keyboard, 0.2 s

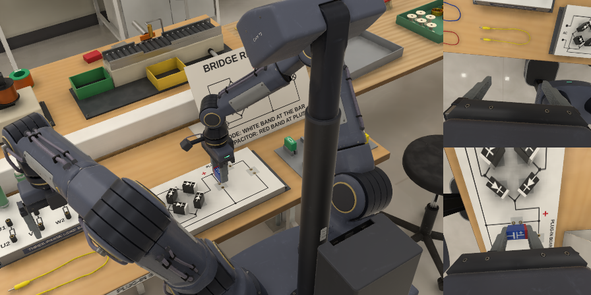R -77 944 983, 0 100 0, -49 0 87, 39. L -379 726 643, 0 100 0, 87 0 49, 110. Base. Camera 1015, -5 65 76, 100 8 0

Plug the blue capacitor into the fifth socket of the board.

R> f10 x10
